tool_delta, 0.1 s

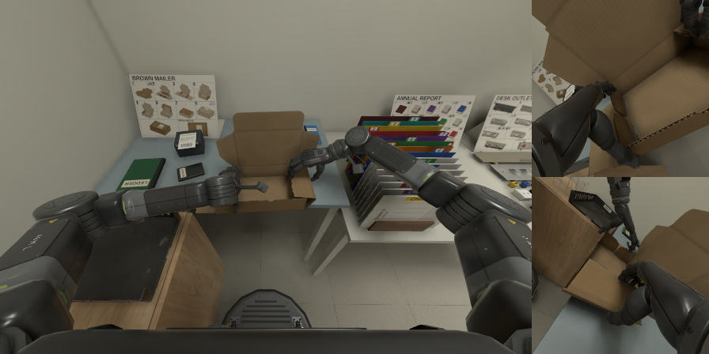R 139 504 440, -25 97 4, -97 -25 1, 71, tips 15 4 124, 21 89 126, 4 92 125, -13 89 121, -27 90 109. L -101 525 393, -1 99 15, 5 15 -99, 96, tips 14 26 114, 21 -120 115, 4 -121 116, -13 -122 112, -28 -118 92. Base. Head 0 49. Camera 587, 0 75 66, 100 0 0

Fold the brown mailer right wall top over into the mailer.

R497506505494500497493t500508500i500495500m499500500r500495500l500496500 L499501508496500500499t500501500i500499500m501506503r500500500l500500500 B500500500
